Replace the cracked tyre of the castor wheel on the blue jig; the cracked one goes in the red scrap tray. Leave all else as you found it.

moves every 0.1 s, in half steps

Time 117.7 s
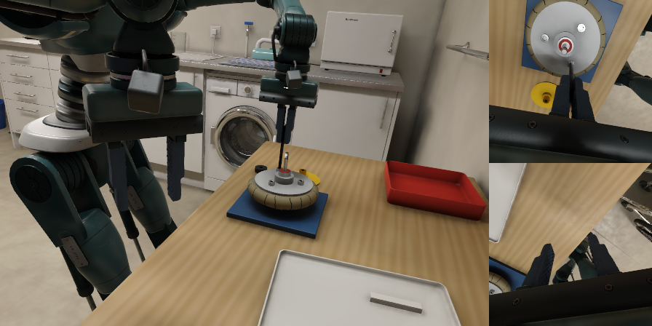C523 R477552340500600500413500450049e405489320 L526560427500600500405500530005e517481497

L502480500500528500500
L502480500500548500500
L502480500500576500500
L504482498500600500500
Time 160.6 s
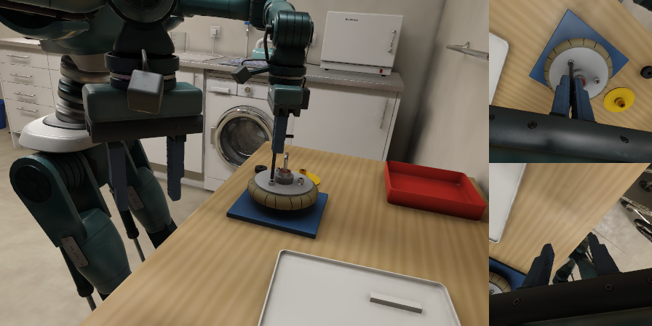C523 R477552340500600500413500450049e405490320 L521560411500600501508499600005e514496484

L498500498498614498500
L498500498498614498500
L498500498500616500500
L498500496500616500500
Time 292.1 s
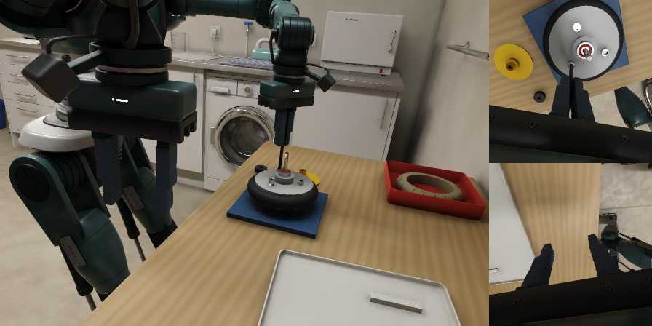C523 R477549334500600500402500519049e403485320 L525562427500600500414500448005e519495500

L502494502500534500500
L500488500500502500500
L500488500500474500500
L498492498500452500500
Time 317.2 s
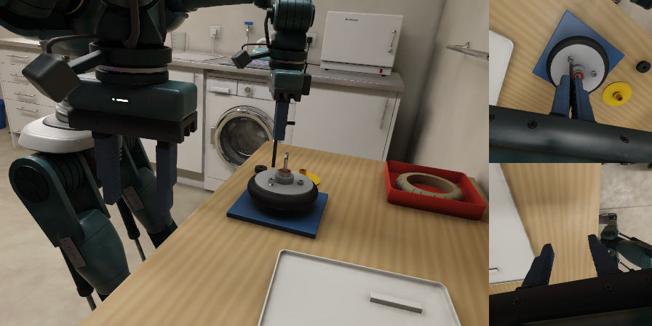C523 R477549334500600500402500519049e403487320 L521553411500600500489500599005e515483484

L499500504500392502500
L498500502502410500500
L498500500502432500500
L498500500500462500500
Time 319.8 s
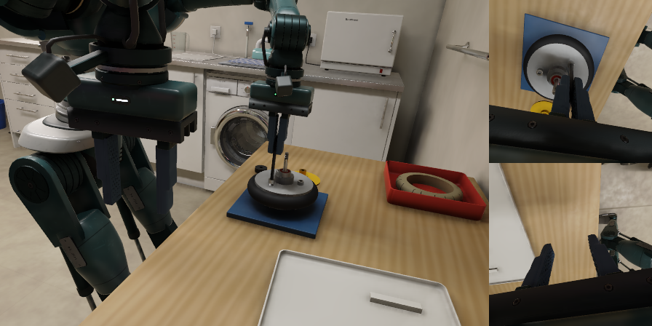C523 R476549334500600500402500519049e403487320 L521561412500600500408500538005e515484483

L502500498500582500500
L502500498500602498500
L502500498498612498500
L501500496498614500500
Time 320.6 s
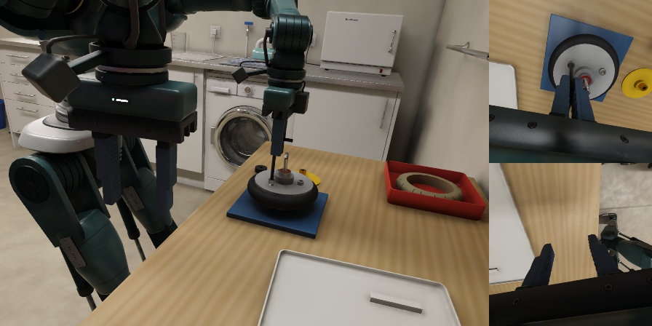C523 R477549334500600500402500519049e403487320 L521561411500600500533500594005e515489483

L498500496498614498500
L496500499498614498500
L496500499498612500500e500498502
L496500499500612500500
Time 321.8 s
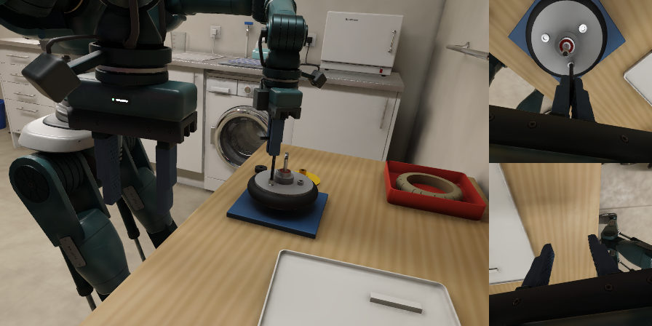C523 R477549334500600500402500519049e403486320 L519561411500600500513500401005e516492484

L500500504500612500500
L500500504500612500500
L502500504500614498500
L502500504500610498500
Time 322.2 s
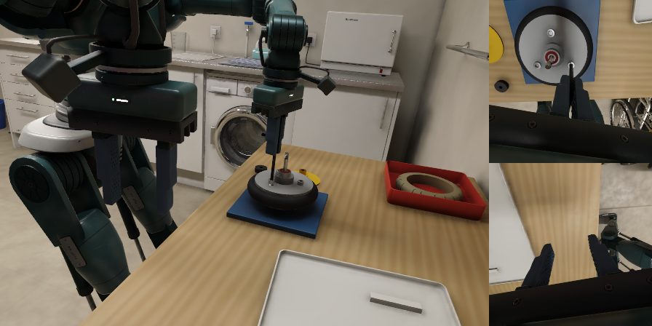C523 R477549334500600500402500519049e403486320 L520561412500600500433500425005e516493485

L502500502500590500500
L502500502500566500500
L502494500500534500500
L500488500500504500500
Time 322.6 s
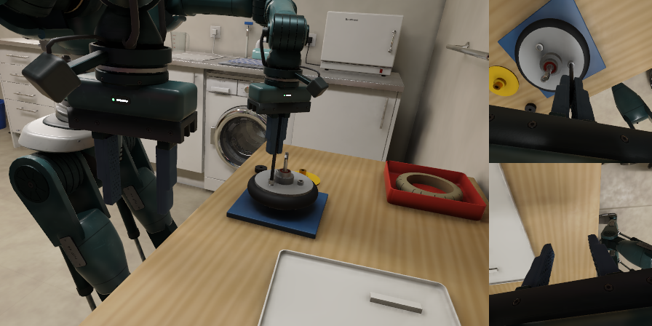C523 R477549334500600500402500519049e403486320 L520561412500600500410500457005e516493485

L500486500500474500500
L498492500500450500500e498484500
L498498498500422500500e500490496
L498500496500398500500
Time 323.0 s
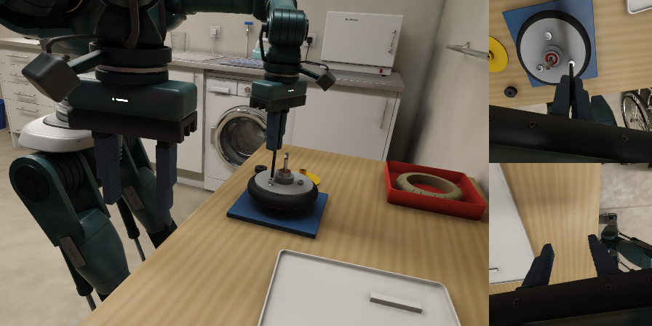C523 R476549334500600500402500519049e403486320 L520559412500600500439500421005e516491485

L498500496500388500500
L498500498500386502500
L500500496500386502500
L501500496502386500500
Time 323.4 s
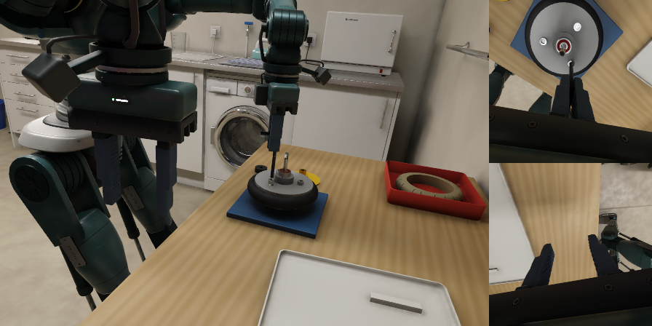C523 R477549334500600500402500519049e403486320 L519559411500600500520500402005e516491485

L501500496502384500500
L501498496500384500500
L502498498500384500500
L502500498500386500500e498488498
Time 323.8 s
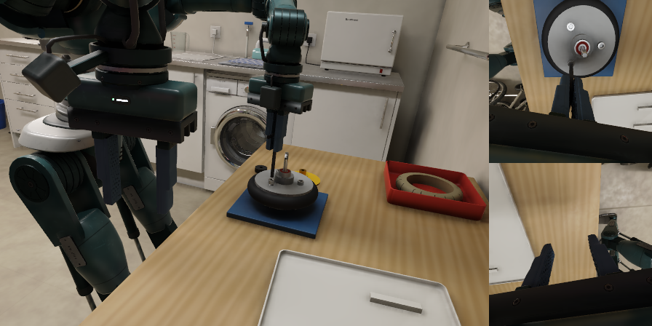C523 R477549334500600500402500519049e403486320 L520559410500600500588500453005e515490484

Re498498500 L504502498500386502500
L504500500500386502500
L504498500500384500500
L504502501502384500500
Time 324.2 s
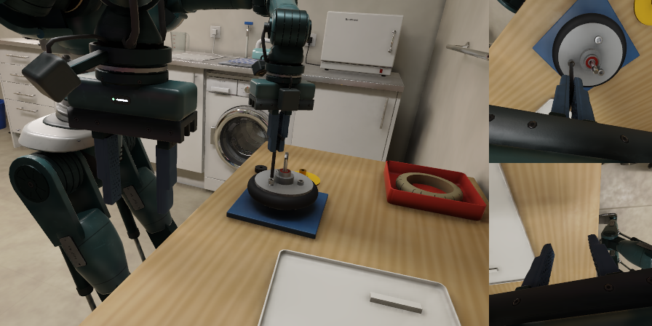C523 R477549334500600500402500519049e403486320 L521559410500600500593500537005e515487483

L504500501502386500500
L502500502500386500500
L500498504500384500500
L502500504500384502500
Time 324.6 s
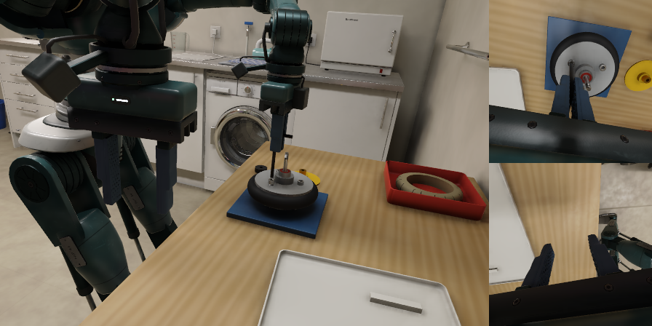C523 R477549334500600500402500519049e403486320 L521559411500600500532500595005e515485483

L502500504500386502500
L500500504502386502500
L499500504502386502500
L499500504502388500500
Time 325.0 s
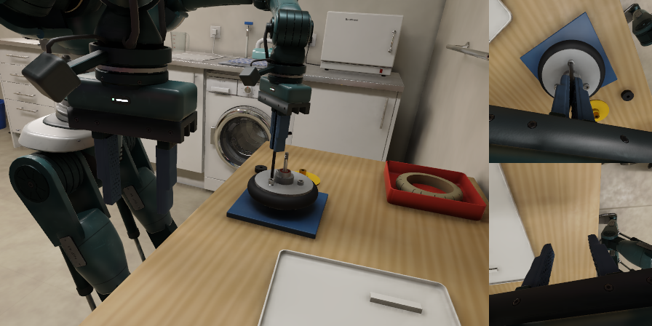C523 R477549334500600500402500519049e403486320 L521559412500600500449500586005e515484483

L498498502500406500500
L498500500500430500500
L500500502500458500500
L500500500500482500500
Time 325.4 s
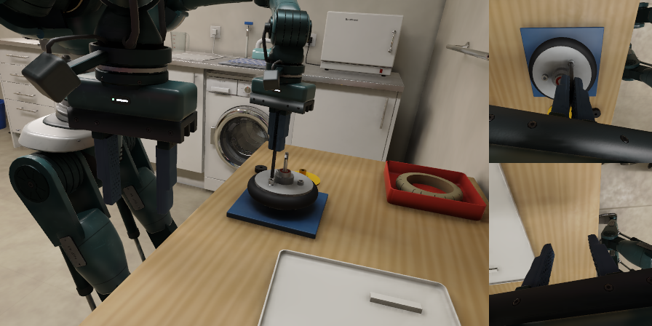C523 R477549334500600500402500519049e403486320 L521559412500600500416500555005e515482483

hold
L500500500
L500500500500500500500
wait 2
L500502500
L498504500
L498510500
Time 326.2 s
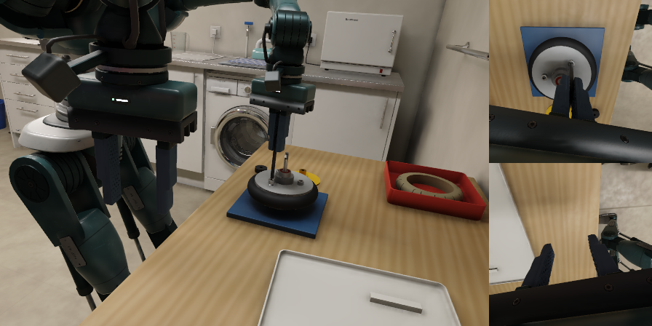C523 R477549334500600500402500519049e403486320 L521560412500600500416500554005e515482483

L500512500
hold
L500502500
hold
hold
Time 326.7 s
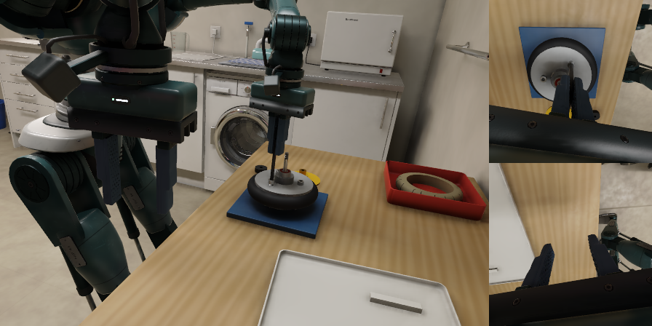C523 R476549334500600500402500519049e403486320 L521561412500600500416500554005e515483483

L500500500500526500500
L502500500500556500500
L502500498500584500500
L502500498500604500500
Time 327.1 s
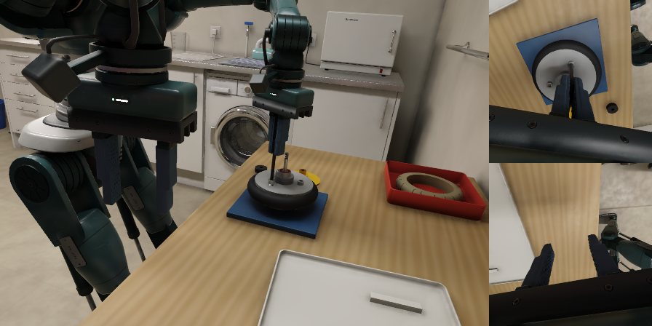C523 R477549334500600500402500519049e403486320 L521561412500600500442500582005e515484483

L501500496500614500500
L501500496498616500500
L500500496498614498500
L498500496498616498500
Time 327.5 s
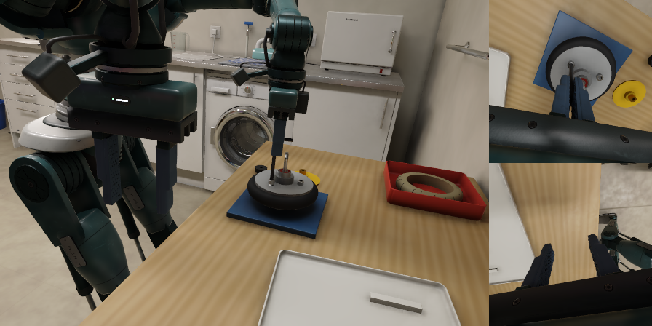C523 R477549334500600500402500519049e403486320 L521561411500600500514500599005e515487483

L498500496498616500500
L498500498498616500500
L496500499498614500500
L496500499500616500500
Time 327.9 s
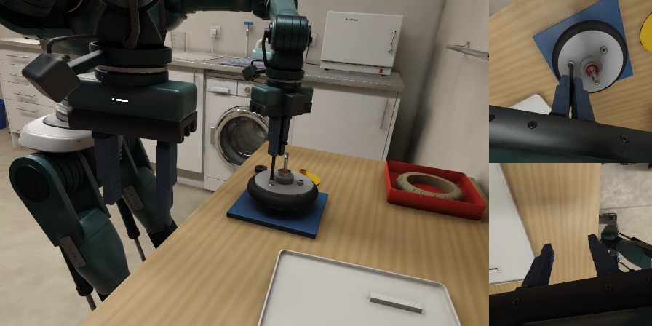C523 R477549334500600500402500519049e403486320 L521561410500600500585500553005e515489483

L496500500500616500500
L496500500498616500500
L496500502498616500500
L496500502500616498500
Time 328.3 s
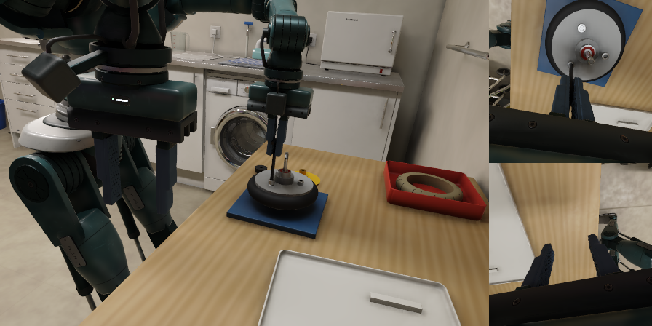C523 R477549334500600500402500519049e403486320 L520561410500600500591500458005e515491484

L496500502500614498500
L499500504500616500500e500498502
L499500504500616500500
L499500504500616500500
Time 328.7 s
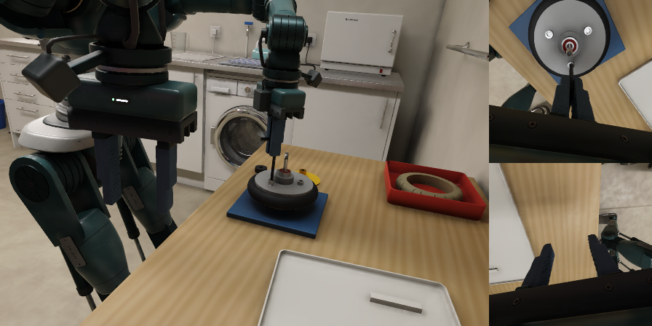C523 R477549334500600500402500519049e403486320 L519562411500600500526500404005e516491484

L500500504500616500500
L500500504500616500500
L502500504500616498500
L502500504500612498500
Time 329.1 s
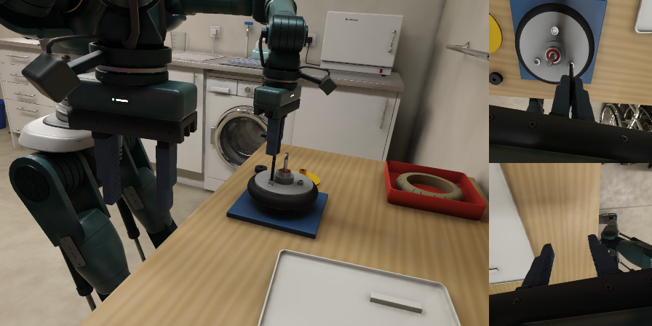C523 R477549334500600500402500519049e403486320 L520562412500600500443500418005e516492485

L502500504500592500500
L502500502500568500500
L502494502500534500500
L500488500500504500500
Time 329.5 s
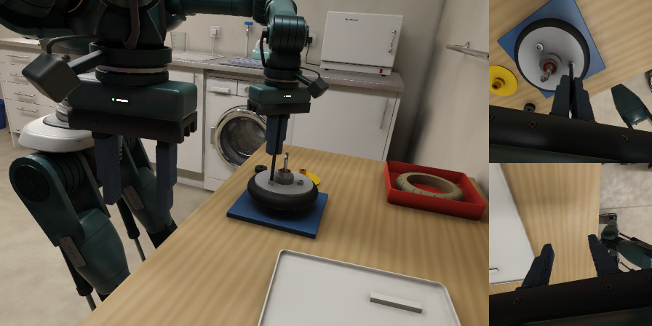C523 R477549334500600500402500519049e403486320 L520561412500600500410500457005e516493486

L500488500502474500500
L498492500502450500500
L498496498500422500500
L498500496500400500500
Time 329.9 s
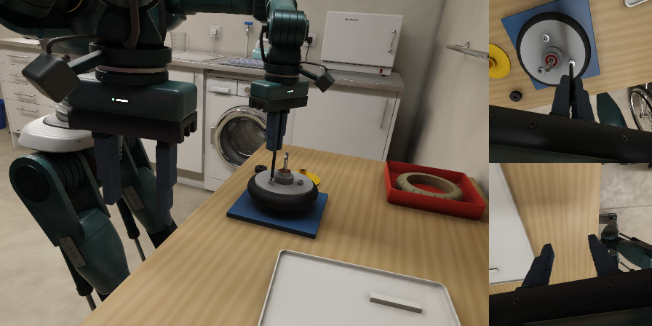C523 R477549334500600500402500519049e403486320 L520559412500600500431500427005e516491485

L498500496500388500500e500492496
Re500500500 L498500496500386500500
L500500496500386502500e498490498
L500500496500386502500
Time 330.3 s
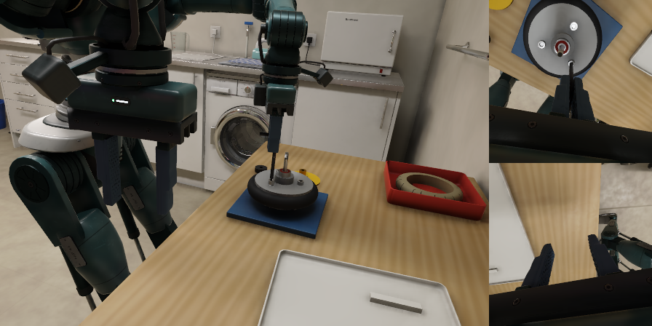C523 R476549334499600500402500519049e403487320 L519560411500600500510500400005e516490484

L501498496500386500500
L502500498500384500500
L502500498500384500500
L503500496502386502500
